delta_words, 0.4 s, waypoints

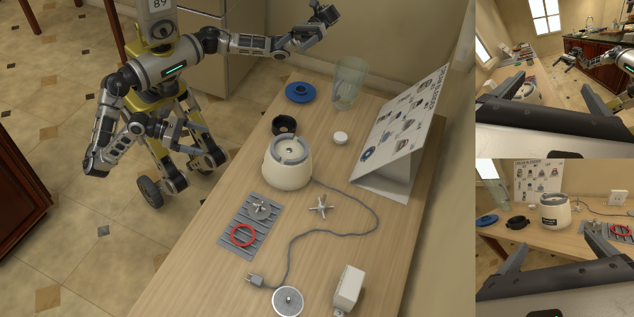R -129 920 839, 96 27 -11, -7 -16 -98, 110. L 167 754 1111, -71 12 -70, -61 39 69, 110. Base. Camera 1047, -1 77 64, 100 1 0

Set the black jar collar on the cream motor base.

R right 152 down 18 away 66 tipaway 5 ccw 2 tipleft 7 L right 0
